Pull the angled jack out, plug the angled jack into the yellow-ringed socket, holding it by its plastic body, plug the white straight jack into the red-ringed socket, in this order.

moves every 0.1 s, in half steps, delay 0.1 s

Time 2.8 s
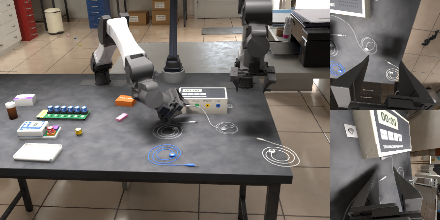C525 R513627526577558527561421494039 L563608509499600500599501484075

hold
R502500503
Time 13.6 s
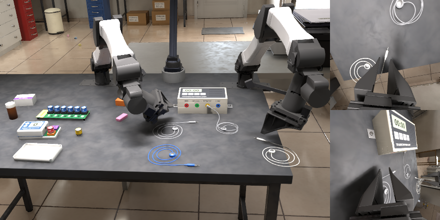C525 R501626526573561531566425492019 L569630485475597503551510586024

L495538508
L498536504
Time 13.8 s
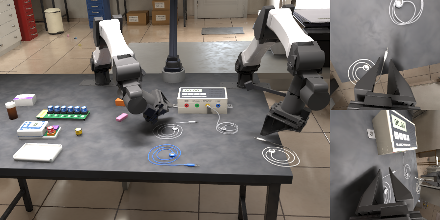C525 R501626526573561531566425492019 L568632485476597506552507585024

L499532503502502499500
L501528502
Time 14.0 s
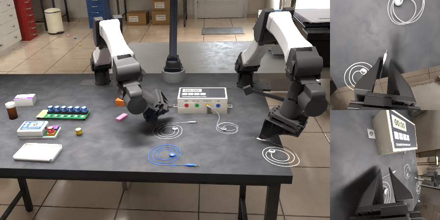C525 R501626526573561531566425492019 L568636486476597508553506585024

L500518500
hold
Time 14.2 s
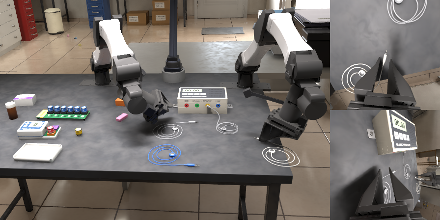C525 R501626526573561531566425492019 L568637486476597508553506585024

hold
L502510499
L502506499501502497476
hold
